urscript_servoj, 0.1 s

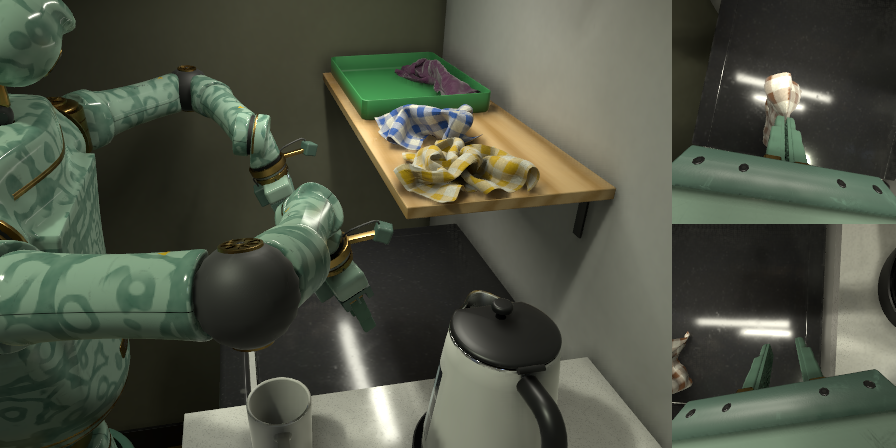R joints 107 28 -108 106 -130 78 49, 528 -88 127, 37 7 -92, 21 -98 0, 32. L joints 98 51 -95 124 96 -96 -77, 476 195 140, 37 -1 -93, -3 -100 0, 2. Torso joints 324. Base. Camera 348 -768 679, 18 86 -48, 98 -21 -1
servoj([1.8742, 0.4953, -1.8915, 1.8515, -2.2603, 1.3632, 0.8596]) # right
rq_move(180) # right
servoj([1.7101, 0.8825, -1.6507, 2.1603, 1.6740, -1.6695, -1.3441]) # left
rq_move(251) # left
set_torso([0.324])
set_base([0.000, 0.000, 0.0000])

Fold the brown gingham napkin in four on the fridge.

servoj([1.6780, 0.8329, -1.6642, 2.1462, 1.6263, -1.6593, -1.3049]) # left
rq_move(255) # left
set_base([0.000, 0.000, -0.0001])
